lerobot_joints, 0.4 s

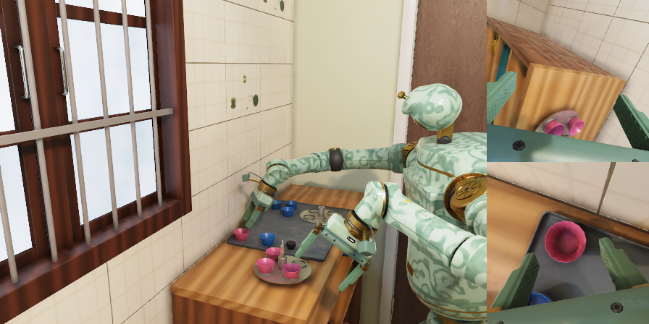R joints 90 37 -82 85 -138 76 14, 671 -186 73, 50 14 -86, 28 -96 0, 69. L joints 57 83 -35 141 98 -92 166, 441 313 164, 56 -8 -82, 82 -12 57, 110. Torso joints 262. Base. Camera 505 1149 609, 13 -96 -23, -99 -13 -1
{"right_j1.pos": 89.6, "right_j2.pos": 37.0, "right_j3.pos": -81.7, "right_j4.pos": 84.8, "right_j5.pos": -137.8, "right_j6.pos": 75.9, "right_j7.pos": 13.5, "right_grip.pos": 63, "left_j1.pos": 57.0, "left_j2.pos": 83.0, "left_j3.pos": -35.3, "left_j4.pos": 141.3, "left_j5.pos": 97.6, "left_j6.pos": -92.4, "left_j7.pos": 166.2, "left_grip.pos": 100, "t1.pos": 262.2, "forward.pos": 0.0, "left.pos": 0.0, "turn_left.pos": 0.0}

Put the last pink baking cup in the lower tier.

{"right_j1.pos": 88.3, "right_j2.pos": 34.6, "right_j3.pos": -81.8, "right_j4.pos": 81.0, "right_j5.pos": -138.3, "right_j6.pos": 74.1, "right_j7.pos": 13.6, "right_grip.pos": 60, "left_j1.pos": 57.0, "left_j2.pos": 83.0, "left_j3.pos": -35.3, "left_j4.pos": 141.3, "left_j5.pos": 97.6, "left_j6.pos": -92.4, "left_j7.pos": 166.2, "left_grip.pos": 100, "t1.pos": 262.2, "forward.pos": 0.1, "left.pos": 0.1, "turn_left.pos": 0.0}
